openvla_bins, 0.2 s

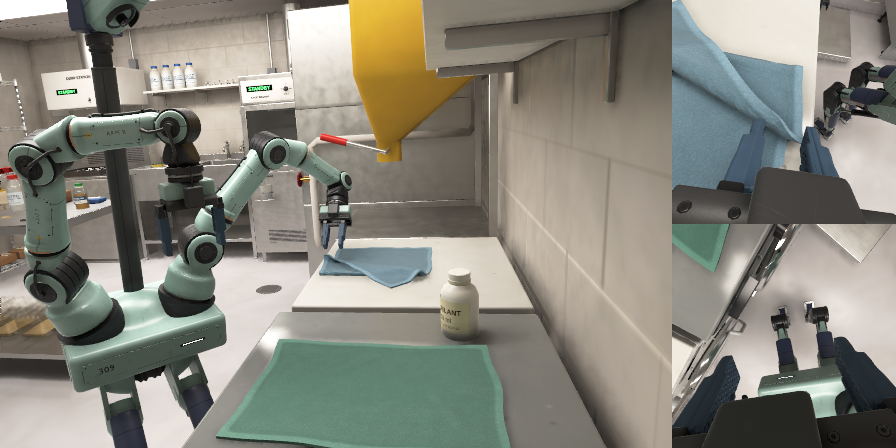R -274 38 944, 7 97 22, -82 18 -54, 94. L -9 59 1450, -9 85 -52, -98 3 22, 36. Camera 1294, -7 -97 -22

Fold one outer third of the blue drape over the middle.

128 128 128 128 128 128 255 136 124 104 160 149 110 99
